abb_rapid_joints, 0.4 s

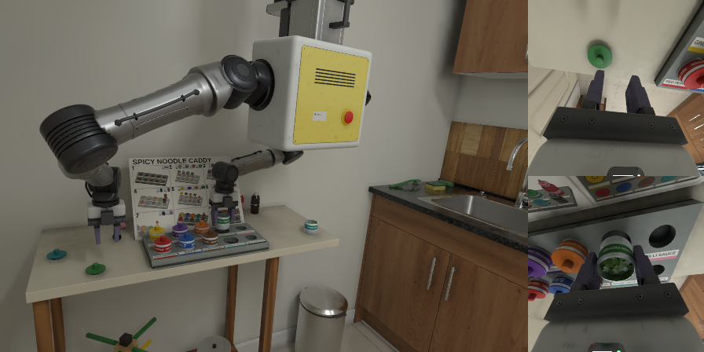R joints 51 6 -102 98 49 -82 109, 301 81 76, 0 1 -100, -17 -98 -1, 51. L joints -34 70 -2 114 56 -63 16, 269 485 101, 3 0 -100, -17 -99 0, 36. Torso joints 546. Base. Camera -695 699 537, 76 -61 -24, -61 -79 8
T_ROB_R: MoveAbsJ [51.0,5.6,-101.7,97.6,49.1,-82.0,109.0], vmax, fine, tool0;
T_ROB_R: g_MoveTo 51.0;
T_ROB_L: MoveAbsJ [-34.0,69.6,-2.2,113.6,55.8,-63.3,15.7], vmax, fine, tool0;
T_ROB_L: g_MoveTo 36.3;
Set_torso [545.8];
Set_base [0.0,0.0,0.0];

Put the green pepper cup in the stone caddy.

T_ROB_R: MoveAbsJ [51.0,5.5,-101.7,97.6,49.1,-82.0,109.0], vmax, fine, tool0;
T_ROB_R: g_MoveTo 47.1;
T_ROB_L: MoveAbsJ [-25.6,65.1,-9.5,101.5,56.2,-61.7,6.8], vmax, fine, tool0;
Set_base [0.1,0.0,0.0];
